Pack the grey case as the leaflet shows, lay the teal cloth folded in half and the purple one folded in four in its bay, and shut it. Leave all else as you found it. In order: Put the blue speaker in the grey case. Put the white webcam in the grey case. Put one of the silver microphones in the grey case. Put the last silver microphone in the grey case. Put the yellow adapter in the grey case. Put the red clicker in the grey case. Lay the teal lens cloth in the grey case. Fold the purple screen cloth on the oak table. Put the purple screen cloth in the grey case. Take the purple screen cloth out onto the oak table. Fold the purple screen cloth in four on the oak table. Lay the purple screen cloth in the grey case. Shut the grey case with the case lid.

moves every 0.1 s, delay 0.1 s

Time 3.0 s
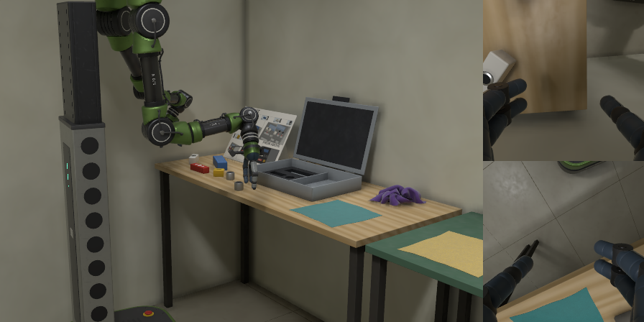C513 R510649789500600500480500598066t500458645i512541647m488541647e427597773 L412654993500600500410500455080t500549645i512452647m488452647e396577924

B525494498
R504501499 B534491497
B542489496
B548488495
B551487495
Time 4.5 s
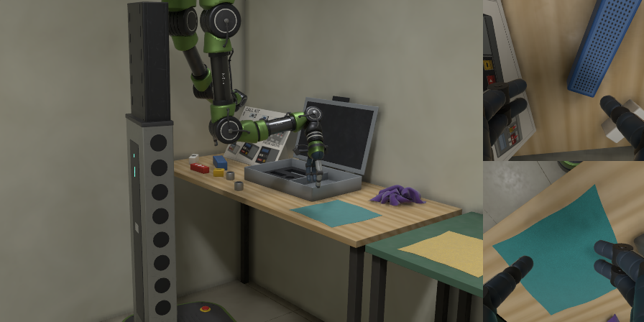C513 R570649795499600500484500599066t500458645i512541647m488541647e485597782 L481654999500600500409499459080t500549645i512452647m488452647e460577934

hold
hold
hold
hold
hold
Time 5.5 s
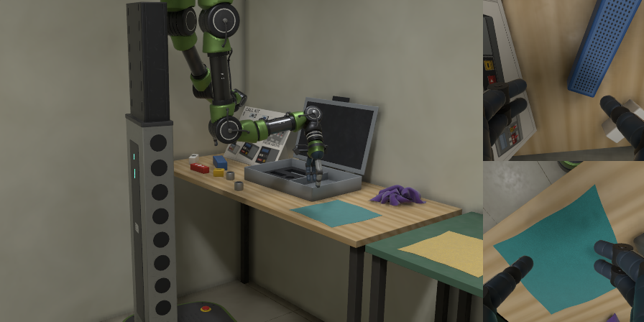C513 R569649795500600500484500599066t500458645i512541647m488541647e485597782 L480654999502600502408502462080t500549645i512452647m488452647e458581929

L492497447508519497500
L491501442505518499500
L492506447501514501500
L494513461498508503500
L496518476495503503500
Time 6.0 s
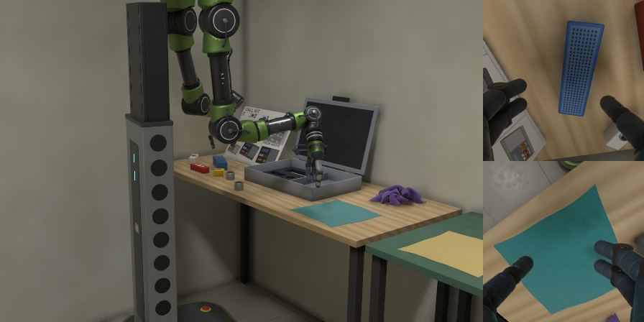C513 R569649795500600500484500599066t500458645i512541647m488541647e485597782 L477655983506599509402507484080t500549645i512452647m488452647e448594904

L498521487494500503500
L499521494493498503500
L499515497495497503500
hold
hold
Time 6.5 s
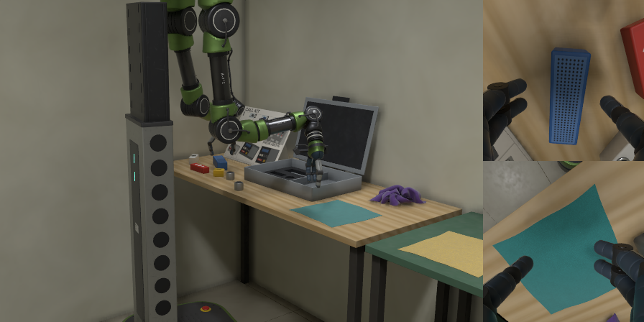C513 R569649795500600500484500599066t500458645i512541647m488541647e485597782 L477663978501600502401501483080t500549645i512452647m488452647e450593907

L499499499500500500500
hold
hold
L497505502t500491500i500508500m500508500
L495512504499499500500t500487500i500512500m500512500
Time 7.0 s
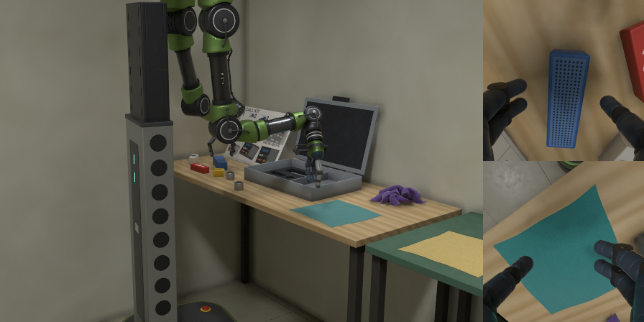C513 R569649795500600500484500599066t500458645i512541647m488541647e485597782 L477663978501600501401501483080t500549645i512452647m488452647e450593907

L494518505t500487500i500512500m500512500
L495521504499499501500t500488500i500512500m500512500
L497522502t500496500i500503500m500503500
L499519500t500492499i500506499m500506499
L499513499t500497500i500504500m500504500
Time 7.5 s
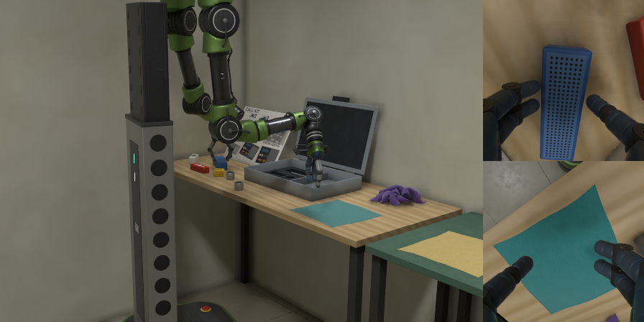C513 R569649795500600500484500599066t500458645i512541647m488541647e485597782 L475671980500600500402500482050t500533645i512466647m488467647e452591911

Lt500495500i500501500m500501500
Lt500491499i500507499m500507499
L499499499t500481494i500516496m500516496
L500489499t500473490i500523494m500523494
L501477498500501499500
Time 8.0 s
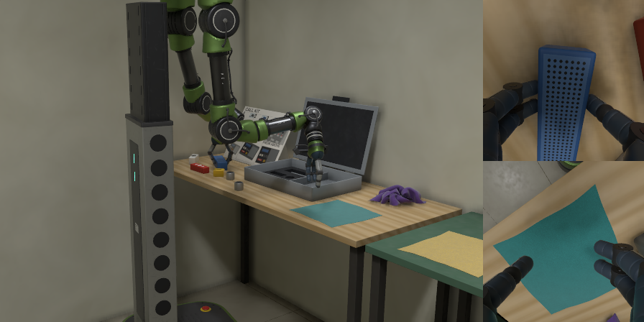C513 R569649795500600500484500599066t500458645i512541647m488541647e485597782 L475673980500600500402500482044t500530645i512468646m488468646e452591911

L504463496501505499500t500474490i500524493m500524493
L508457492502510499500
L516456486503517499500
L525462479502524500500
R500500499 L537473470500534501500
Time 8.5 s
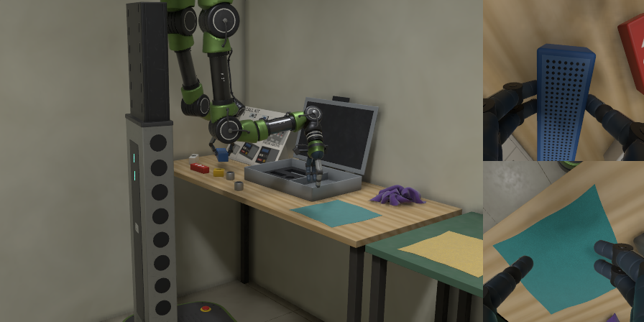C513 R569649795500600500484500599066t500458645i512541647m488541647e485597782 L478659977501600502400501495043t500529644i512468646m488468647e449594903

L548483463498543502500
L556491457498551502500
L560495455499555501500
L562498454500558500500
L563499455500559499500
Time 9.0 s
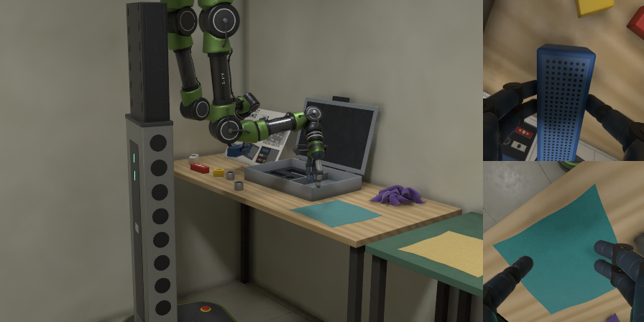C513 R569649795500600500484500599066t500458645i512541647m488541647e485597783 L500653962499600500418499557043t500529644i512468646m488468647e450595893

L564499456500559499500
L566498458500559499500
L569498463500559499500
L571498469500559498500
L573499477500558498500
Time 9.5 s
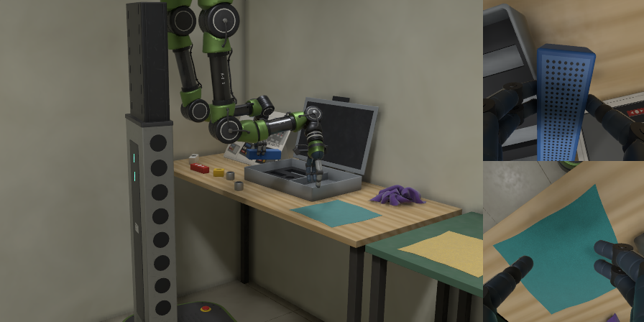C513 R569649795500600500484500599066t500458645i512541647m488541647e485597783 L527653945498600500488500599043t500529644i512468646m488468647e453595890

L574499484500557498500
L575498490500556498500
L573499493500553498500
L561503496500543498500
L544509498499531498500
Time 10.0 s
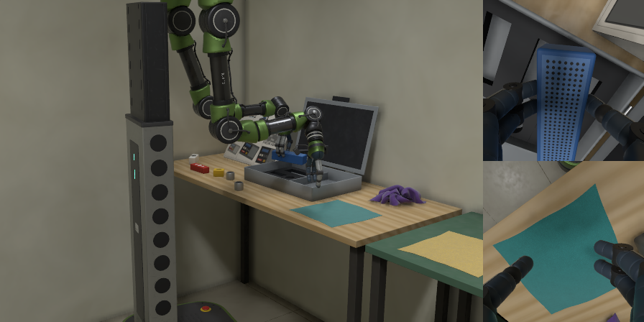C513 R569649795500600500484500599066t500458645i512541647m488541647e485597782 L557654939498600501563501577043t500529644i512468646m488468647e468591894

L526515499499519498500
L513518500499510498500
L505514500
L501507501
hold
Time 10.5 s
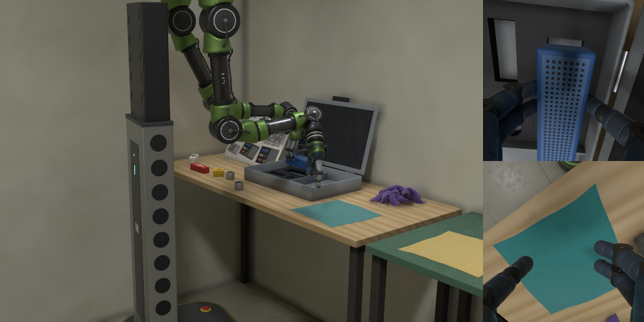C513 R569649795500600500484500599066t500458645i512541647m488541647e485597782 L567660938500600500579500561043t500529644i512468646m488468647e473588896

hold
hold
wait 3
L498498499
hold
hold
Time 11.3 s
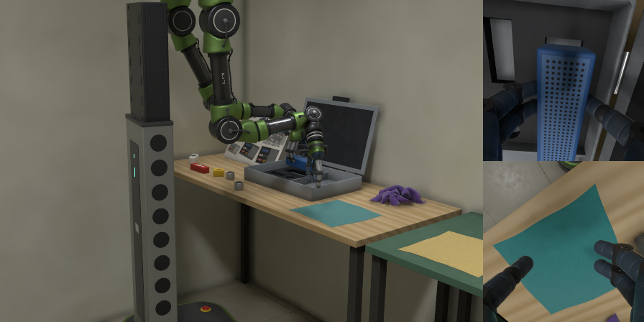C513 R569649795500600500484500599066t500458645i512541647m488541647e485597782 L567660938500600500579500561043t500529644i512468646m488468647e473588896

hold
L498503500
L497508500
L497512500
L497512500500499500500
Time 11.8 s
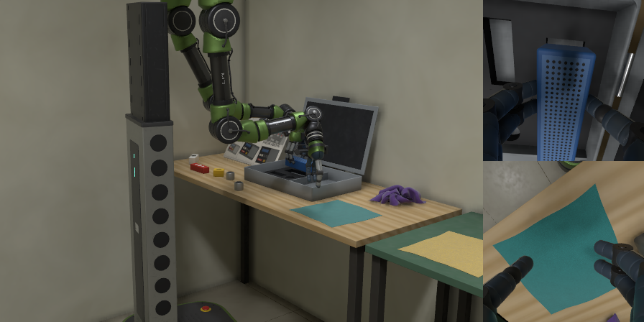C513 R569649795500600500484500599066t500458645i512541647m488541647e485597782 L566663938500600500579500561043t500529644i512468646m488468647e473588896

L497509500
hold
hold
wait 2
L499499499
L499501500
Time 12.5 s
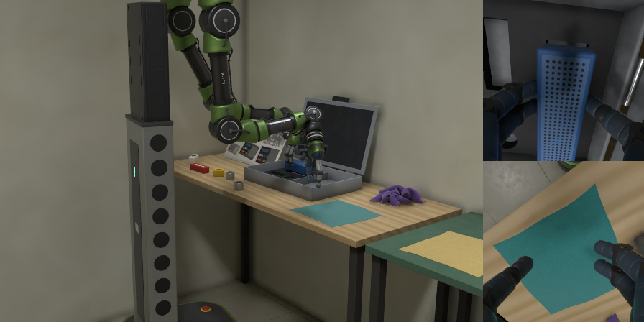C513 R569649795500600500484500599066t500458645i512541647m488541647e485597782 L566665938500600500579500562043t500529644i512468646m488468647e474588897

L499503500
L500504500
L500505500
L500505499
L499505499
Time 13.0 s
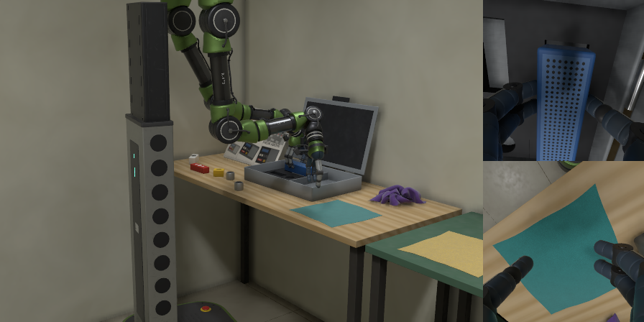C513 R569649795500600500484500599066t500458645i512541647m488541647e485597782 L566668939500600500579500562043t500529644i512468646m488468646e474587897

L499506499
L499506499
L500506498
L500506498
L500505498
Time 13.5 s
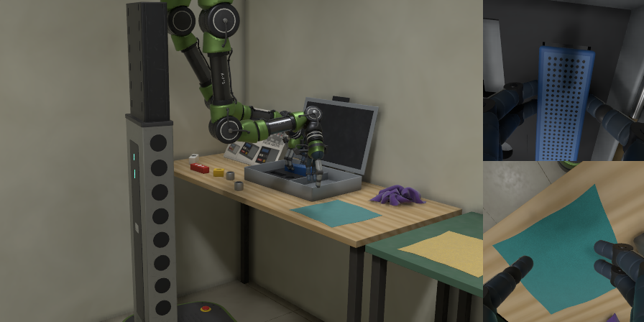C513 R569649795500600500484500599066t500458645i512541647m488541647e485597783 L565670939500600500579500562043t500529644i512469646m488469646e475587898

L500504497
hold
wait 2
L499501498
L499499498
hold
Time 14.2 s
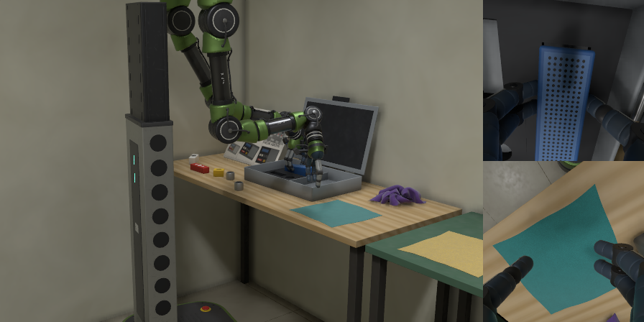C513 R569649795500600500484500599066t500458645i512541647m488541647e485597783 L565670939500600500579500561043t500529644i512469646m488469646e476587898

L499500498
L499502498
L499503498
hold
hold
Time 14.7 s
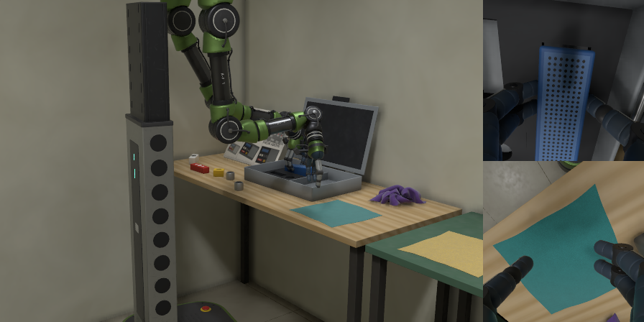C513 R569649795500600500484500599066t500458645i512541647m488541647e485597782 L565670939500600500579500561043t500529644i512469646m488469646e476587898

hold
L499499498
L498496499
L498496500
L497497501
L497500501
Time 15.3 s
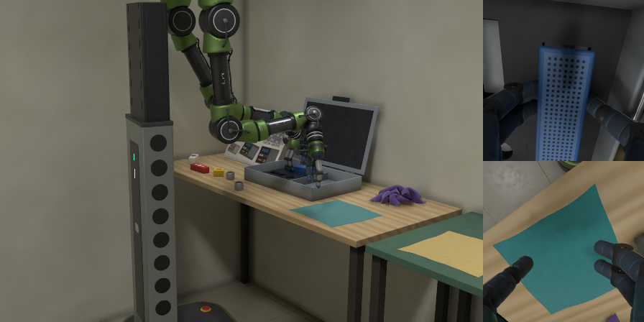C513 R569649795500600500484500599066t500458645i512541647m488541647e485597782 L565670939500600500579500562043t500529644i512469646m488469646e475587898

L498502500
L499502500
hold
L499501500
L499501500t500475492
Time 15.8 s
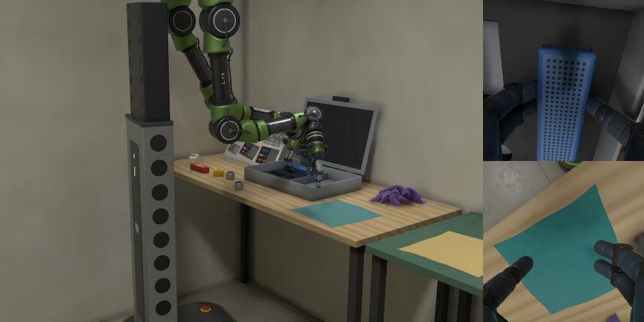C513 R569649795500600500484500599066t500458645i512541647m488541647e485597782 L565671939500600500579500562043t500529644i512469646m488468646e475587898

hold
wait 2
Lt500487497i500512498m500512498
L499498499t500499500i500500501m500500501
L499497499t500501500i500498500m500498500
L499494499t500502500i500497500m500498500
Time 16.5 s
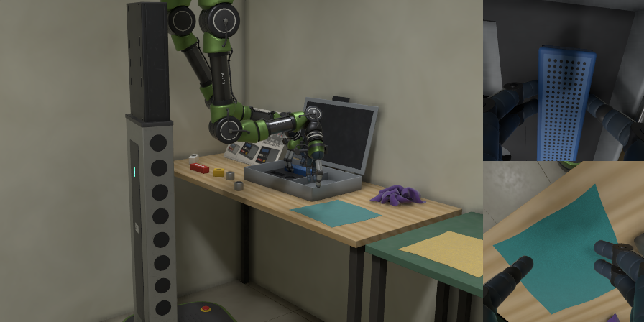C513 R569649795500600500484500599066t500458645i512541647m488541647e485597782 L565671939500600500579500562046t500531645i512467647m488467647e475587898

L498484500t500503499i500497499m500497499
L497473501500499500500t500508500i500493500m500493500
L491464503500496500500t500508501i500495500
L484460507500492500500m500496500
L470464513500486500500
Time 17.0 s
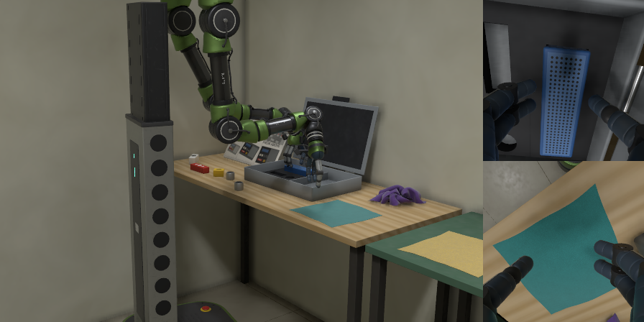C513 R569649795500600500484500599066t500458645i512541647m488541647e485597782 L564663940500600500577500564061t500539645i512461647m488461647e471589896

L458471519500480500500i500499500
L444482525500473500500t500501500
L434491530500467500500
L428496533500464500500
L426499535500463501500
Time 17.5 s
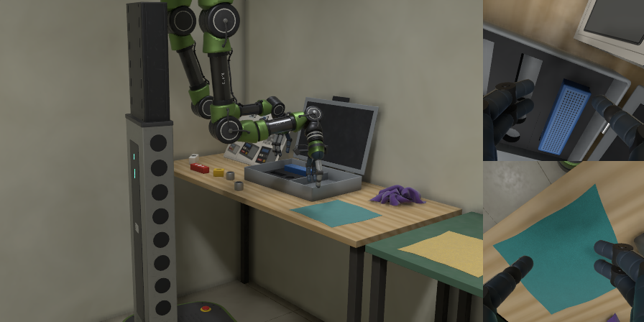C513 R569649795500600500484500599066t500458645i512541647m488541647e485597782 L544653949501600500552500586063t500541646i512460647m488460646e456594893

L426500536500463501500
L427500538500463501500
L429500540500463501500
L430500542500463501500
L430500543501462501500
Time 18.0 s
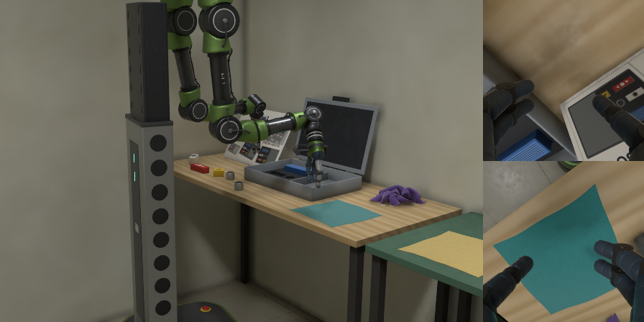C513 R569649795500600500484500599066t500458645i512541647m488541647e485597783 L514653965501600499501501600063t500541646i512460647m488460646e447596892

L430500544501462501500
L430500544501463501500
L430500545500463501500
L430500544500463501500
L429500543500462501500
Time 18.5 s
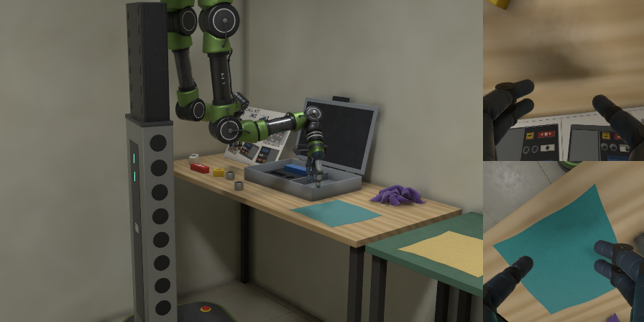C513 R569649795500600500484500599066t500458645i512541647m488541647e485597783 L486653983501600500450501587063t500541646i512460647m488460646e445595897

L429500542500463501500
L428499541500463501500
L428499540500463501500
L428500539500463501500
L434504536501466501500
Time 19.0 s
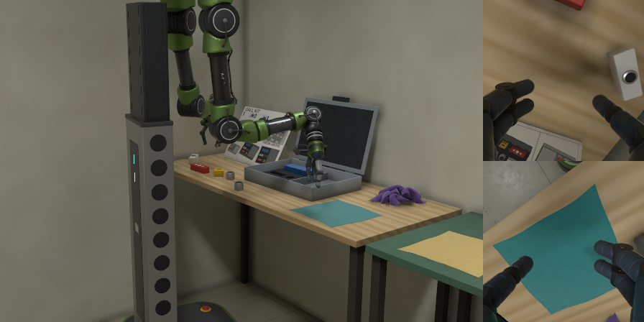C513 R569649795500600500484500599066t500458645i512541647m488541647e485597783 L457653999501600499413501550063t500541646i512460647m488460646e444592911

L443508531500471501500
L459514522500479501500
L473519513500486501500
L486523506
L493523502
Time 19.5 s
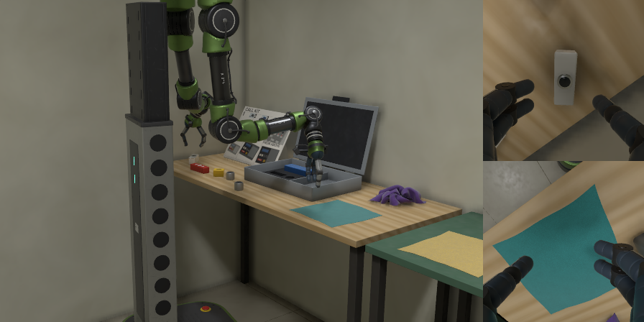C513 R569649795500600500484500599066t500458645i512541647m488541647e485597783 L438659999500600499402501517063t500541646i512460647m488460646e442587924

L497517500501499500500
L498509499501499500500
L499502499
hold
hold
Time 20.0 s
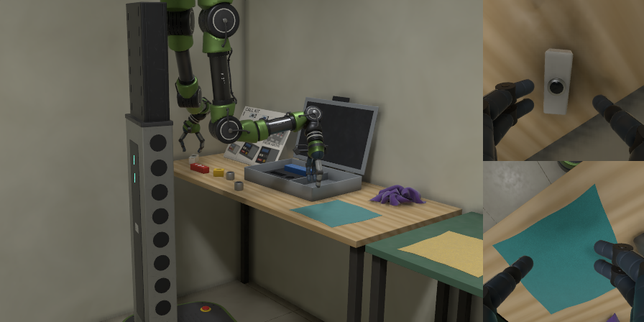C513 R569649795500600500484500599066t500458645i512541647m488541647e485597783 L437664999500600500401500515063t500541646i512460647m488460646e442586926

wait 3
L500499498
hold
hold
L500499499
hold
hold
L503508498t500492500i500508500m500508500
L506517497t500488500i500512500m500512500
L506525497t500488500i500512500m500512500
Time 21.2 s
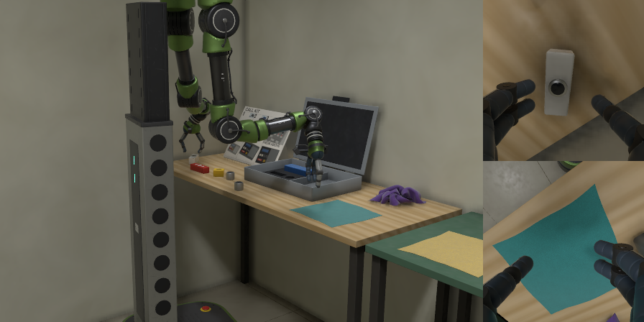C513 R569649795500600500484500599066t500458645i512541647m488541647e485597783 L438667999500600500401500515052t500535646i512466647m488466646e442586927

L503526497t500488500i500512500m500512500
L501519498t500489500i500511500m500511500
Lt500493498i500506499m500505499
Lt500484494i500513496m500512496
Lt500475488i500519492m500519493
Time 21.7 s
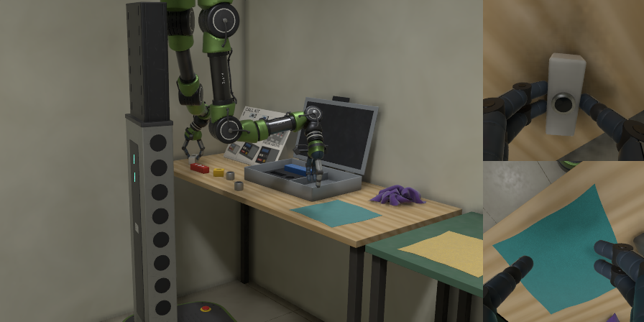C513 R569649795500600500484500599066t500458645i512541647m488541647e485597783 L439674999500600500401500515029t500523645i512477647m488477646e443584930

Lt500474488i500521492m500520493
L500498498m500520493
L500488498t500476490m500521493
L501476498
L504464496500503500500
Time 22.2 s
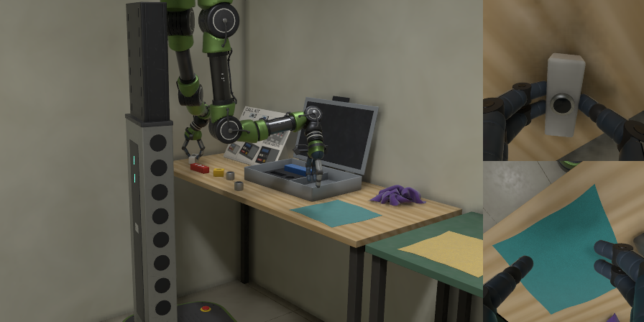C513 R569649795500600500484500599066t500458645i512541647m488541647e485597783 L439671999500600500401500515028t500522644i512477646m488477646e443585928

L509457492500506500500
L517458485500511500500
L525463479500516500500
L536474470500524500500
L546483463500530500500
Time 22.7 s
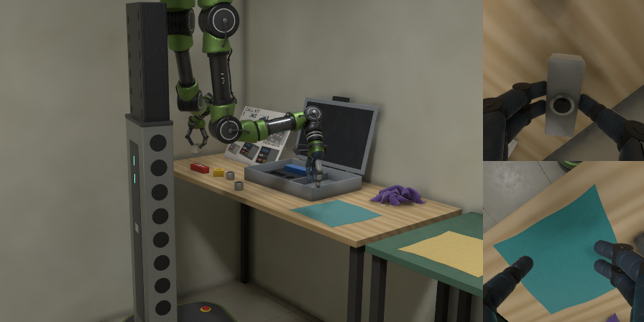C513 R569649795500600500484500599066t500458645i512541647m488541647e485597783 L447656999500600500405500532028t500522644i512477646m488477646e443591915

L554491456500535500500
L558495453500538500500
L560498452500539500500
L561499452500540500500
L561499452500540499500
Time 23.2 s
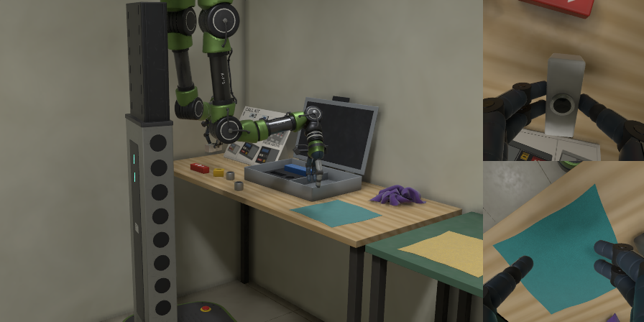C513 R569649795500600500484500599066t500458645i512541647m488541647e485597783 L471654986499600500435499576027t500522644i512477646m488477646e443596896

L561499451499540499500
L561499451499540499500
L561500451500540499500
L561500452500540499500
L561500452500540499500
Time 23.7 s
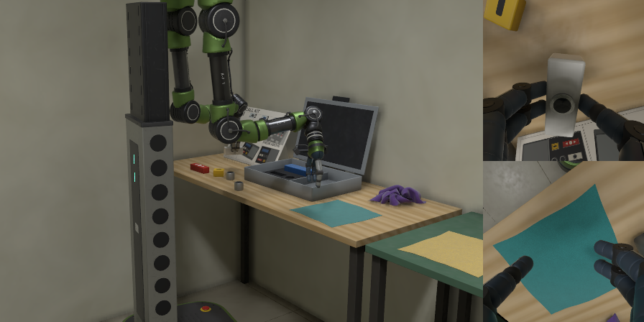C513 R569649795500600500484500599066t500458645i512541647m488541647e485597783 L496654967499600501486499599027t500522644i512477646m488477646e440597886

L561499452499540499500
L561499452499540499500
L562499452499539499500
L562500452499539499500
L562500453499539499500
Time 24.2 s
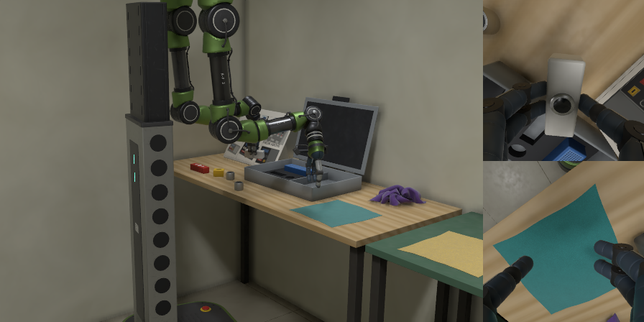C513 R569649795500600500484500599066t500458645i512541647m488541647e485597783 L522654947499600501542500591027t500522644i512477646m488477646e441597885

L559502454499538499500
L550506461500532499500
L538512470499525499500
L525518480499517499500
L516523488499511499500
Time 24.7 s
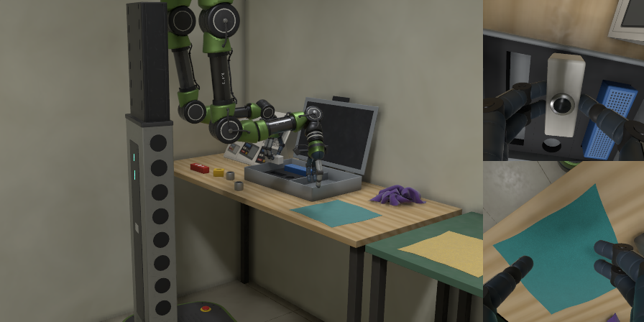C513 R569649795500600500484500599066t500458645i512541647m488541647e485597783 L541658932499600501576500565027t500522644i512477646m488477646e448596887

L509525493
L504524497500503499500
L501517498
hold
hold
